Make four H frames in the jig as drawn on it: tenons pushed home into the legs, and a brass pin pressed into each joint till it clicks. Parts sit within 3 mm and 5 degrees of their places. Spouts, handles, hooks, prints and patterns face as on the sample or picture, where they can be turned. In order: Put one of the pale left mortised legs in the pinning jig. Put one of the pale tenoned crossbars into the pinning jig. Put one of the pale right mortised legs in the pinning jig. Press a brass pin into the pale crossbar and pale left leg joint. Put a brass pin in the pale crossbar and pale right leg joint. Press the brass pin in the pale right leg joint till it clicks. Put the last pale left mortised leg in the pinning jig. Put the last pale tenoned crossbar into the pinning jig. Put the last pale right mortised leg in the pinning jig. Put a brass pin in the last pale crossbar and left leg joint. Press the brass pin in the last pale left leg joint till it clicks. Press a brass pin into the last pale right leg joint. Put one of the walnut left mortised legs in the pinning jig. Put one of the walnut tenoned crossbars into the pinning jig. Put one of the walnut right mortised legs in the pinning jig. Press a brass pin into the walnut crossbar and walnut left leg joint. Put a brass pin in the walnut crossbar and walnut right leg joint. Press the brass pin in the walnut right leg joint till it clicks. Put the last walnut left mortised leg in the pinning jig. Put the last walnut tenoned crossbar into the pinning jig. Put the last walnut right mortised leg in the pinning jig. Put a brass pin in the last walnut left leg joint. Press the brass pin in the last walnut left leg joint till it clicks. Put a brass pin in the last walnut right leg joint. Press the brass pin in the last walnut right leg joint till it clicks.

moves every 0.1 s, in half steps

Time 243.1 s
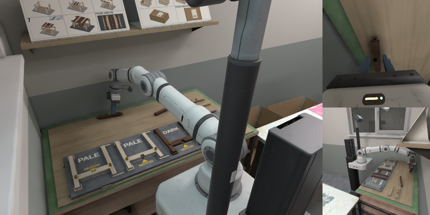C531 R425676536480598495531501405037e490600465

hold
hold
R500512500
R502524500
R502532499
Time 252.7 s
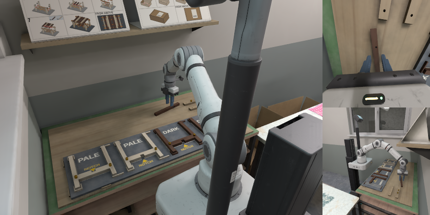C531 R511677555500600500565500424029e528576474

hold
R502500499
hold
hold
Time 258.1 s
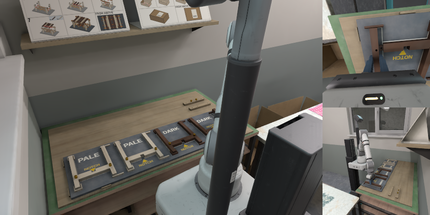C531 R589677510500600501411500454016e570548452

R500508502500500498500
R500514500
R498516500
R498514500
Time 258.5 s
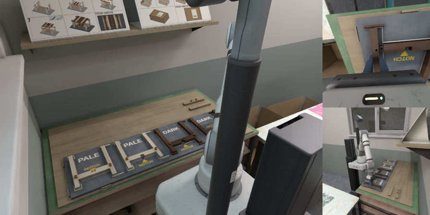C531 R589679510500600501411501454016e570550453

R496510499
R493506496
R485506492
R479506491
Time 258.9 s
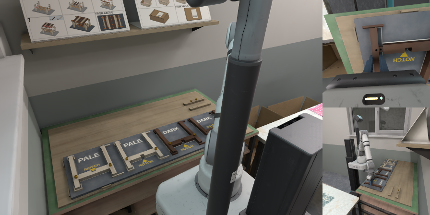C531 R589680509501600501411502454016e570550454

R476504488
R474502488501502502500
R476502488501504502500
R479502491
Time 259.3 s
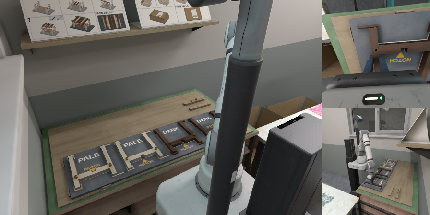C531 R586681508502600502411503454016e568549453

R479502491499504504500
R487502495
R494502499497500505510
R496502499
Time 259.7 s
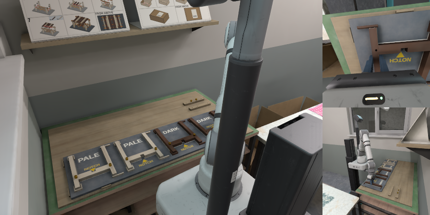C531 R586681508502600501411502454017e568549453

hold
hold
hold
hold
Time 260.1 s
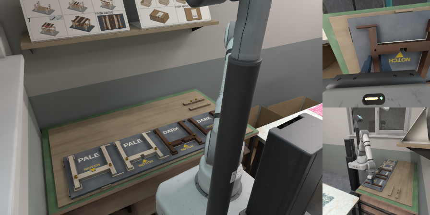C531 R586681508501600501411501454026e568549454

R500484500
R499468504
R490458518
R477462538500500500497
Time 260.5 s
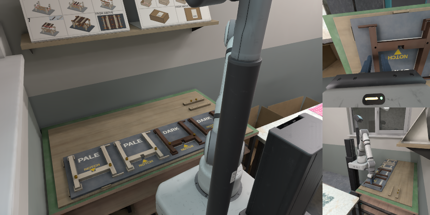C531 R585676509500600501411501454026e567547452

R460476565
R448490584
R441500597
R440500599
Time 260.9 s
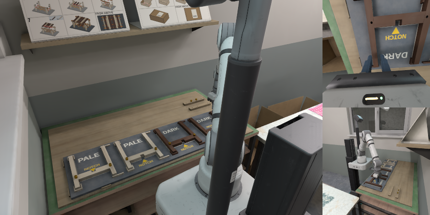C531 R577673522501600500411501454023e562552458

R440500599502500500500
R440500599
R440500599
R440500599
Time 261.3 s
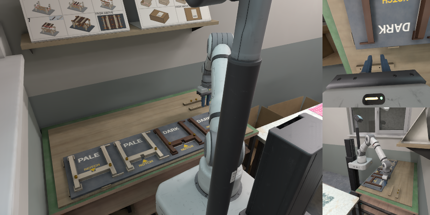C531 R563672545501600501411501454023e556563468

R440500599
R442502598
R449506587
R456510574
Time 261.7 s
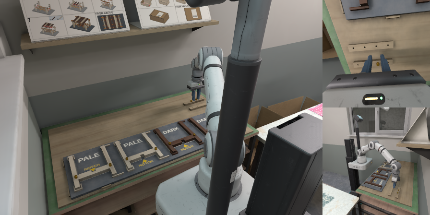C531 R553672563501600500411501454023e550580478

R470512550
R483512529
R493506513
hold
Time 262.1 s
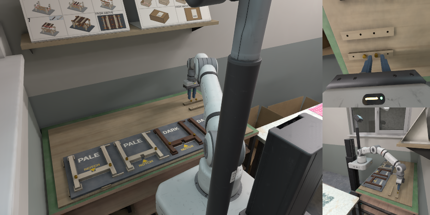C531 R547675572500600501411501454023e547591482

hold
R502500500
hold
hold
hold
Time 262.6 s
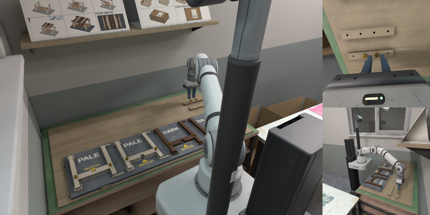C531 R547675572500600501411501454023e547592482

R500510498
R500520498
R502524500
R502520500500500500476
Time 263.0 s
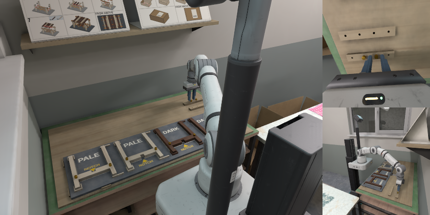C531 R547678572500600501411501454023e547593483

R500514500
R500508500
hold
R500502500
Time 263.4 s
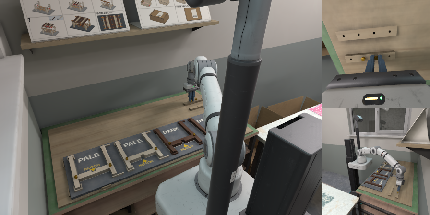C531 R547680572500600501411501454010e547594483

hold
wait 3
R500482498
R501462494
R503442478
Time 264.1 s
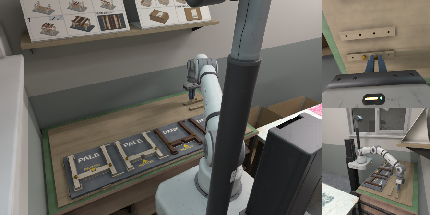C531 R548677572500600501411501454010e547592482

R504440456
R507456424
R511480398
R513496384
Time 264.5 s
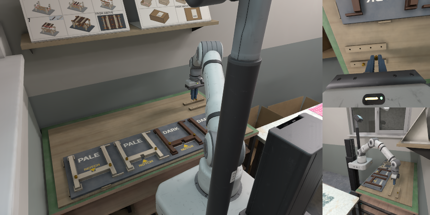C531 R549669558500600502411501454010e548571473

R513498382
R513500382
R513500382
R513500382
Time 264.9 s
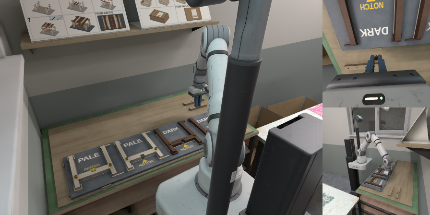C531 R552669531500600502411501454010e549553461

R513500382
R513500382
R513500384
R513500384
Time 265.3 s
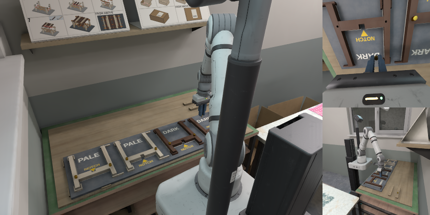C531 R554669508500600502411501454010e551542448

R512502386
R512506396
R510510414
R507512442
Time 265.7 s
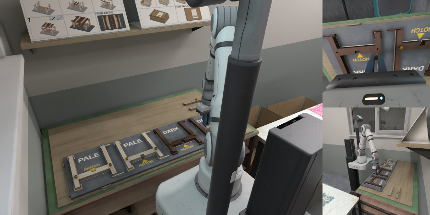C531 R556671488500600501411501454010e552535438

R504512466
R501508486
hold
hold
R500500500
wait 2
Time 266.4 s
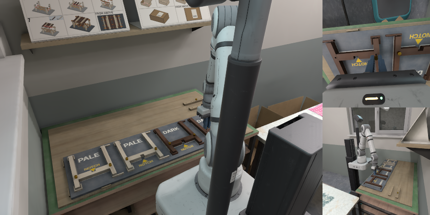C531 R557672485500600501411501454010e552534437

R500506500
R500512498
R500514498
R500512500
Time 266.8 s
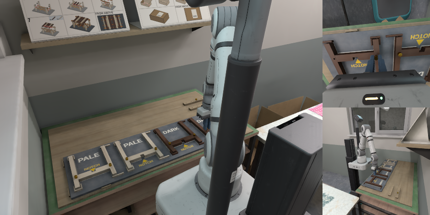C531 R557674485500600501411501454010e552535438

R500514500
R500518500
R500522498
R500524498
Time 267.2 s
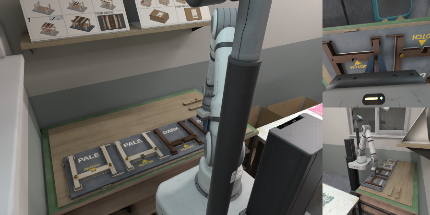C531 R557676485500600501411501454010e553536440

R500524498
R500522500
hold
hold
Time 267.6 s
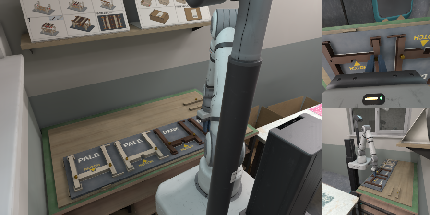C531 R557677485500600501411501454010e553537442

hold
R500506500
R500500500500500500510
R500498500500500500507
hold
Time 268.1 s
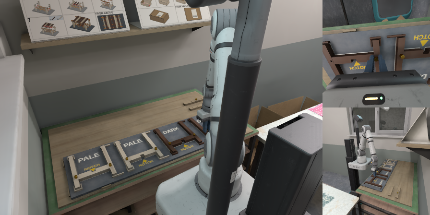C531 R557677485500600501411501454017e553537441

hold
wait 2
R500498498
R500484498
R502470500
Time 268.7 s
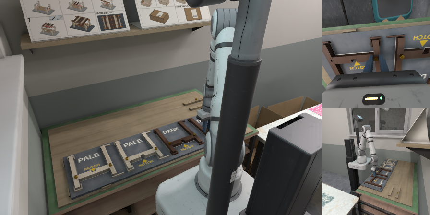C531 R557676485500600501411501454017e553536440

R511474507
R520490513
R518508510
R507516504
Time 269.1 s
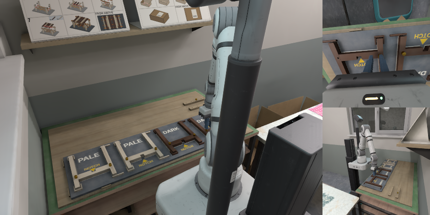C531 R559673486500600501411501454017e554535439

R500520500
R500520500
R500524500
R500524500
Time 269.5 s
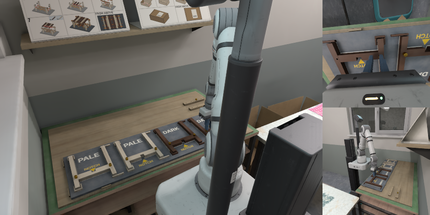C531 R560675487500600501411500454017e554537441

R500518498
hold
hold
R500508500
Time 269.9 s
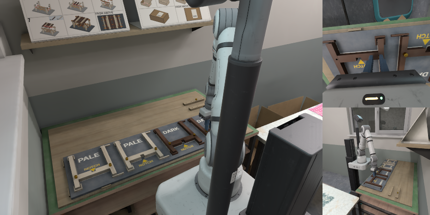C531 R560675487499600501411500454017e554537441

R499496504
R499488522
R497482547500500500506
R496488577
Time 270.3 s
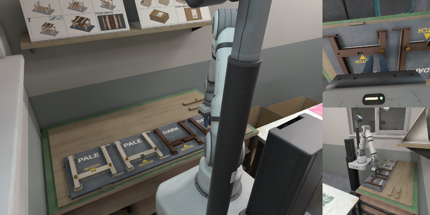C531 R559673491500600501411500454017e554537441

R496496604
R495500618
R495500620
R495498620
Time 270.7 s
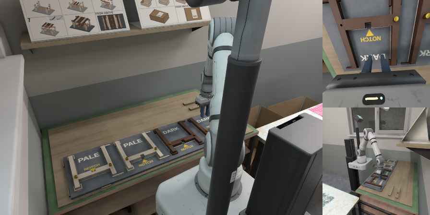C531 R559673516500600500411500454023e553545452

R494500622
R494500622
R495500620
R495500620
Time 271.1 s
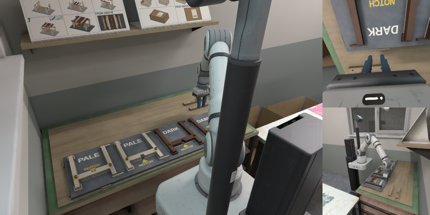C531 R558672538500600500411500454023e553558464

R495500620
R496502622
R497502620
R497506608
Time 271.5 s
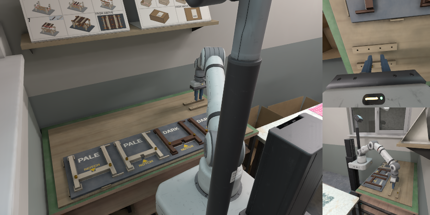C531 R557673562500600500411500454023e552578477

R495510591
R498512563
R500510537502500499500
R500504516
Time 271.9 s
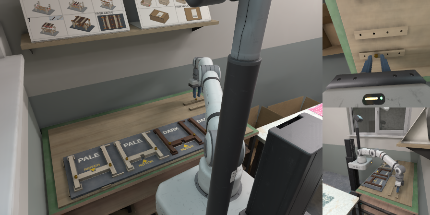C531 R556675576500600500411500454023e552600485

hold
hold
R500500500
hold
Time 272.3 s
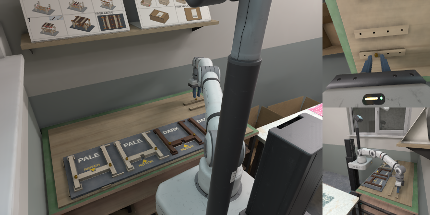C531 R556675577500600501411501454023e552602485

hold
hold
R500508500
R500518500
R500524500
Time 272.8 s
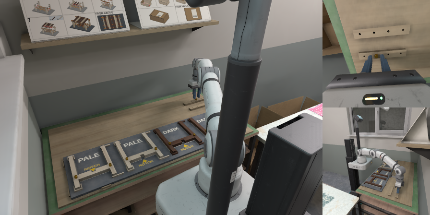C531 R556678577500600501411501454023e552602485

R500522498500500500476
R500516498
hold
hold
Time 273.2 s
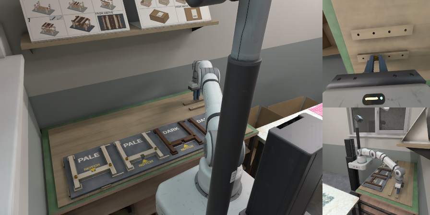C531 R556680577500600501411501454013e552604485

R500500500
hold
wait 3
R500480500
R503460497
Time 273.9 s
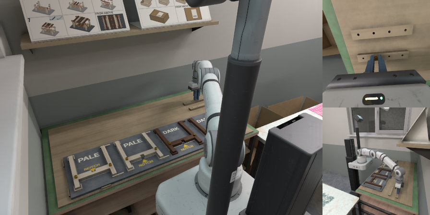C531 R556680577500600501411501454010e552603485

R508442481
R517440461
R529456435
R539480412
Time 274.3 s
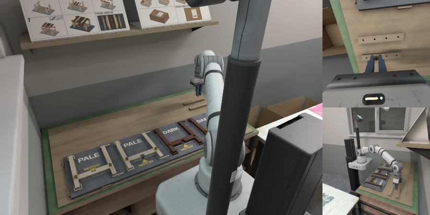C531 R559669570500600501411501454010e553585480

R544496399
R542498397
R544500397
R544500397
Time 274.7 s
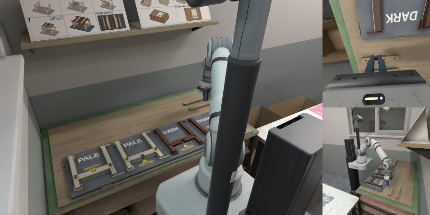C531 R567668552500600502411501454010e558564469

R544500397
R542500399
R542500399
R544500399
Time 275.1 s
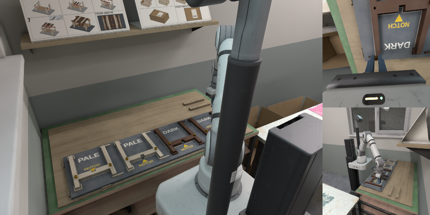C531 R577669529500600501411501454010e562552458

R544500399
R543502401
R539506411
R532510425
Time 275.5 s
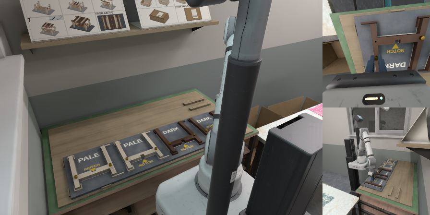C531 R586669509500600501411501454010e567544448

R522512450
R513510470
R505508487
hold
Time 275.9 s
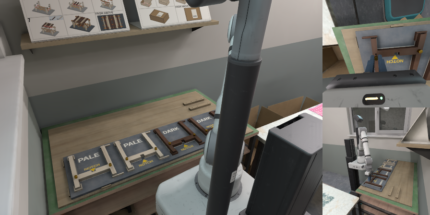C531 R589672501500600501411501454010e569542445

R500502500
hold
hold
hold
R500506500
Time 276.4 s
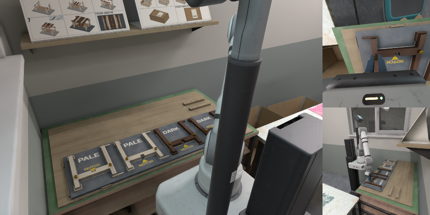C531 R589672501500600501411501454010e569542445

R502514500
R502516500
R502512500
R500512500
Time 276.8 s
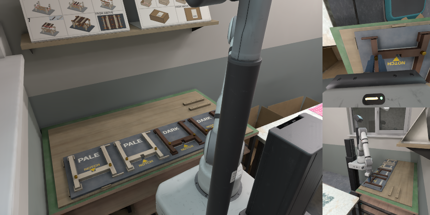C531 R589675501500600501411501454010e569544447

R500516500
R500522500
R500526500
R500524500
